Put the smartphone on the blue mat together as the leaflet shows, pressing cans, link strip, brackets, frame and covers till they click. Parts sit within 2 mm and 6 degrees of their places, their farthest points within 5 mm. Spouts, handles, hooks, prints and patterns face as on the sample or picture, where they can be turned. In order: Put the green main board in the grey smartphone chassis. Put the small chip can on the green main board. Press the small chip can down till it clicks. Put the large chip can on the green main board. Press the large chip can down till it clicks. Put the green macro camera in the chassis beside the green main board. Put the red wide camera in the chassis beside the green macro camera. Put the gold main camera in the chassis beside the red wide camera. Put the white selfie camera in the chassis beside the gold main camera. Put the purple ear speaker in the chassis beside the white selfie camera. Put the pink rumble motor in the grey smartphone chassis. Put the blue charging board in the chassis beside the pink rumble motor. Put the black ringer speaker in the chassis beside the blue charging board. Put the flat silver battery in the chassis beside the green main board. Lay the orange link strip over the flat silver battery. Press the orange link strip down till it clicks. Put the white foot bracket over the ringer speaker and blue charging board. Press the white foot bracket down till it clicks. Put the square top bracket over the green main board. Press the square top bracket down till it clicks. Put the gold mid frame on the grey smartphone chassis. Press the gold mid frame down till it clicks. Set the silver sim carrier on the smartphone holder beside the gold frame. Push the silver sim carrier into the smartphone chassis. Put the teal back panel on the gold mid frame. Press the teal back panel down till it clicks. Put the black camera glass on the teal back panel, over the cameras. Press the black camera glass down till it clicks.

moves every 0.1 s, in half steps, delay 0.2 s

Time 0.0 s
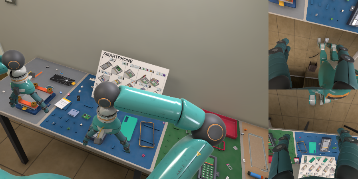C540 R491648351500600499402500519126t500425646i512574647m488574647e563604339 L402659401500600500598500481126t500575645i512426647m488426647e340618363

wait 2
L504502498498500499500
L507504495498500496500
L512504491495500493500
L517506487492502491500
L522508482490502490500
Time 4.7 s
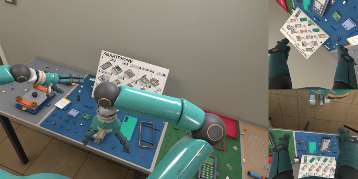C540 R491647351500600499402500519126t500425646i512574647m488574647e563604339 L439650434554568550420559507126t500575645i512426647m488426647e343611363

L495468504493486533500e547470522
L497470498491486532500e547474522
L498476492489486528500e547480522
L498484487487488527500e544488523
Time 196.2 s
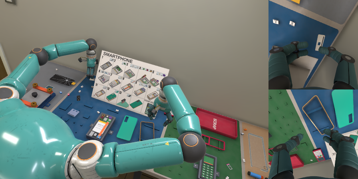C540 R550686414499600500420499560056t500463645i512536647m488536647e557629340 L450704524500600499510501600025t500522629i512480631m488480631e392649478

hold
hold
L502504504
L502506504t500502501e510494499
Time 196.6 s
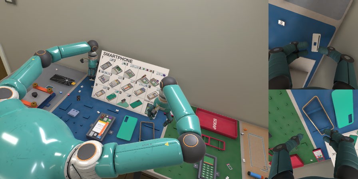C540 R549686414499600500420499560056t500463645i512536647m488536647e557629340 L450706525500600501510499599024t500520629i512480631m488480631e391650478

L496514507498502499500
L490522510501504498500t500503501
L485534514501506498500
L485542514501506498500
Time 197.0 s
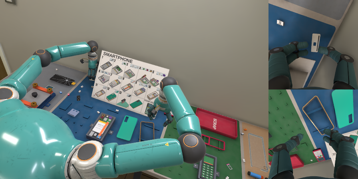C540 R549686414499600500420499560056t500463645i512536647m488536647e558629340 L450708525501600503511497599024t500520630i512480631m488480631e388650479

L490538513t500503500
L499526509
L502516508
Lt500504500
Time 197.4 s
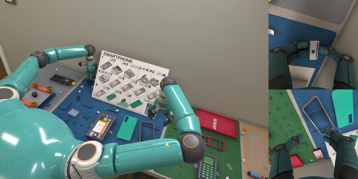C540 R549686414499600501420499560056t500463645i512536647m488536647e558629340 L447714527503600506514493599024t500521630i512480631m488480631e385652479

hold
hold
L502506508t500497500i500505500m500505500
L503506511t500496500
Lt500496500i500505500m500505500
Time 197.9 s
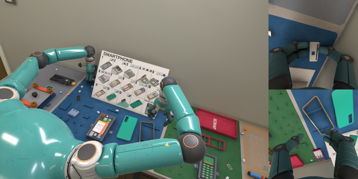C540 R549686414499600501420499560056t500463645i512536647m488536647e558629340 L447715527503600507514493599024t500521629i512480631m488480631e385653479

Lt500498500i500505500m500505500
Lt500499500i500505500m500505500
Lt500499500i500505500m500505500
Lt500498501i500505500m500505500
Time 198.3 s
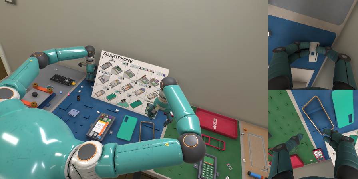C540 R549686414499600500420499560056t500463645i512536647m488536647e558629340 L447715528503600506514493599009t500513629i512487631m488487631e386653479

Lt500497501i500505500m500505500
L503500502t500497500i500505500m500505500
L502496501t500496500i500505500m500505500
L503490499t500496500
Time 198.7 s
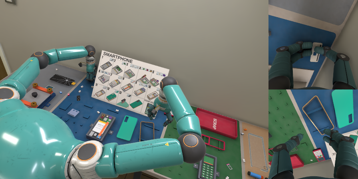C540 R549686414499600500420499560056t500463645i512536647m488536647e558629340 L447715528503600505514494599000t500509629i512493631m488492631e387653479

L503484499t500500499i500501499m500501499
L503480499t500498498i500503498m500503498
L501482498m500503499
L501488498t500498499i500503499
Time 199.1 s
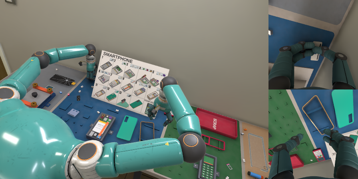C540 R549686414499600500420499560056t500463645i512536647m488536647e558629340 L447713528502600504514495599000t500507629i512495630m488495630e387652479

hold
Lt500499500i500501500m500501500
hold
L500500500m500500499
L500492500t500503500i500496500m500496500
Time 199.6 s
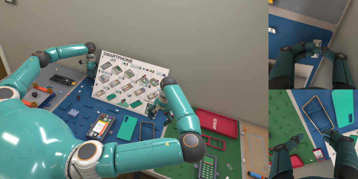C540 R549686414499600500420499560056t500463645i512536647m488536647e558629340 L448711528503600504514496599000t500506629i512497630m488497630e387651479

L499482497t500510501i500489501m500489501
L499478495t500514502i500484501m500484501
L499480497t500514502
L500486500t500512501i500492500
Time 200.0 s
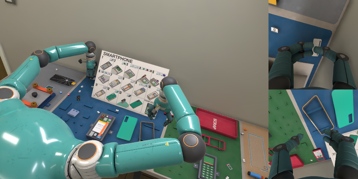C540 R549686414499600500420499560056t500463645i512536647m488536647e558629340 L447707527502600504514496599013t500515630i512485631m488485631e386650479

Lt500510500
hold
Lt500507499i500499500
L502494508t500508499i500497500m500497500
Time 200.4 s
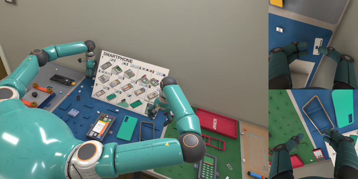C540 R549686414499600500420499560056t500463645i512536647m488536647e558629340 L447707526502600504514496599024t500521630i512480631m488480631e386649479

L503484506t500518499i500489500m500489500
L504472505t500525506i500481510m500481510
L507468495492504502500t500534513i500481514m500481514
L511470485481508505500t500532513
L515484474473510507500t500521507i500494506
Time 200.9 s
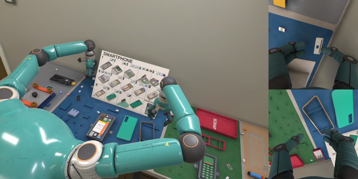C540 R549686414499600500420499560056t500463645i512536647m488536647e557629340 L447704525502600503514496599051t500535633i512466637m488466637e386648479

L513500469473510507500t500505502m500499502
L508510474483508506500t500489501
L503514483t500484500
L501512491497500501500
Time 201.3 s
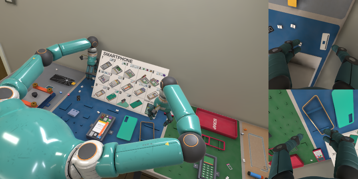C540 R550686414499600500420499560056t500463645i512536647m488536647e558629340 L450701519498599486521514597085t500559644i512457645m488457645e395648478

hold
hold
hold
L500512500
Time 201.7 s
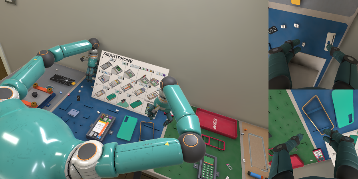C540 R549686414499600500420499560056t500463645i512536647m488536647e558629340 L450703518497599484521516596071t500545644i512457646m488457646e395649478

L500522500
L498524499
L498520499e499502502
L500516500
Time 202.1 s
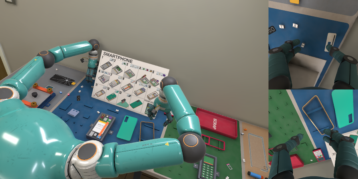C540 R549686414499600500420499560056t500463645i512536647m488536647e558629340 L450706518497599484521516596071t500545644i512457646m488457646e395651478

L500510500
hold
L500502500
hold
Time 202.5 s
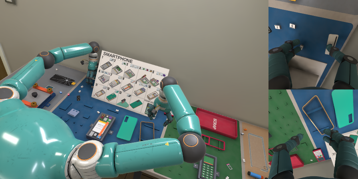C540 R549686414499600500420499560056t500463645i512536647m488536647e558629340 L450710517497599484521516596071t500545644i512457646m488457646e394651478

hold
hold
L500502500
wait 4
L500502500
L500504500
Lt500499501
hold
hold
L500506500
hold
hold
L496506495t500501500
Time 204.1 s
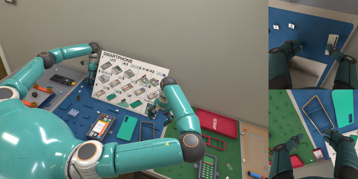C540 R549686414499600500420499560056t500463645i512536647m488536647e558629340 L450710518497599485521515597069t500543645i512457646m488457646e394651478

L494504490
L492504486
L488504484
L488504484t500498500
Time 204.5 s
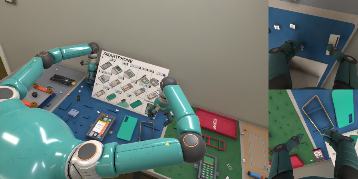C540 R549686414499600500420499560056t500463645i512536647m488536647e558629340 L449710516497599485521515597072t500546644i512457646m488457646e392651478

L488504484t500497500
L488504484
L490504485
L490504485
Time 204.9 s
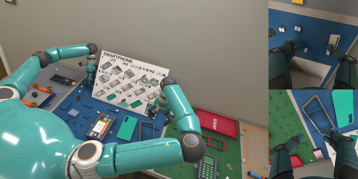C540 R549686414499600500420499560056t500463645i512536647m488536647e558629340 L447710513497599485521515597072t500546644i512457646m488457646e387651479

L492502486t500497500
L493502492
Lt500497499
hold
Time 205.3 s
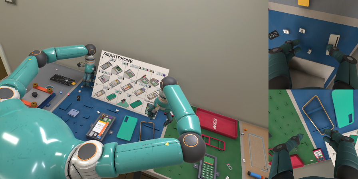C540 R549686414499600500420499560056t500463645i512536647m488536647e558629340 L445710510497599485521515597070t500544644i512457646m488457646e384651479

hold
L501492498500502500500
L501482498
L500464500500500500500t500501501
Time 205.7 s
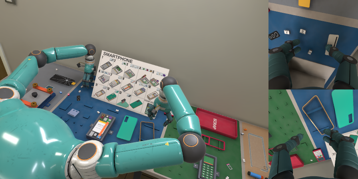C540 R549686414499600500420499560056t500463645i512536647m488536647e558629340 L445710510497599485521516596068t500542643i512457646m488457646e384651479

L500454500t500502501
L502460501
L502476501
L500488500
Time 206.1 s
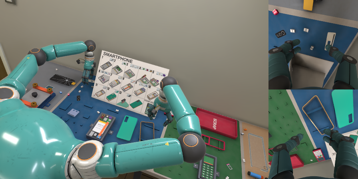C540 R549686414499600500420499560056t500463645i512536647m488536647e558629340 L445701510497599485521516596070t500544644i512457646m488457646e384647479

hold
hold
hold
L503500515505500499500t500495494i500509489m500508489
L507502532513500498500t500490488i500512485m500512485e505492499
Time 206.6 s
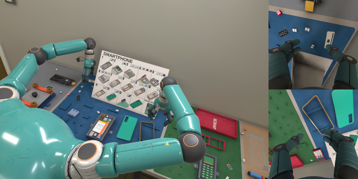C540 R549686414499600500420499560056t500463645i512536647m488536647e558629340 L445700510497599485522516596070t500544644i512457646m488457646e384647479

Re498496499 L512508548518500497500t500489486i500511487m500511487e511492497
L513516554522500494500t500491491i500510494m500510494
L509524540516500496500t500495495i500510498m500510498
L502534517t500497498i500506499m500506499
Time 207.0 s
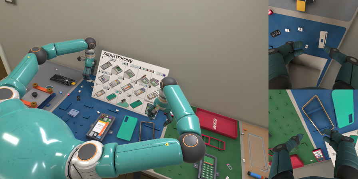C540 R549686414499600500420499560056t500463645i512536647m488536647e557628340 L447701520500600497522503598044t500532631i512471631m488471631e386646479

L501520505t500496500i500506500m500505500
Lt500495501i500503500m500503500
L500500500t500493501
Lt500496499i500500499m500500499
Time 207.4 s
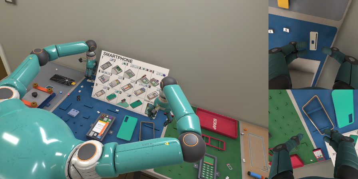C540 R549686414499600500420499560056t500463645i512536647m488536647e557628340 L448706522500600500522500598031t500527629i512479631m488478631e387648479

L500504500t500497500i500501500m500501500
L500514500t500500499i500502499
L498526499t500499499i500503499m500503499
L498538499t500499500i500500501m500500501
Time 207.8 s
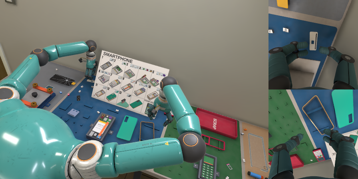C540 R549686414499600500420499560056t500463645i512536647m488536647e557628340 L448706522500600500522500598026t500522629i512479630m488479630e387649479

L498542499i500499501m500499501
L500532500m500499501
L500518500
L500510500
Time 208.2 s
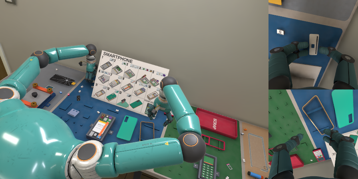C540 R549686414499600500420499560056t500463645i512536647m488536647e557629340 L448715522500600500522500598024t500521629i512480631m488480631e386653479

hold
Lm500499500
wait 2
L500506500
L500508500
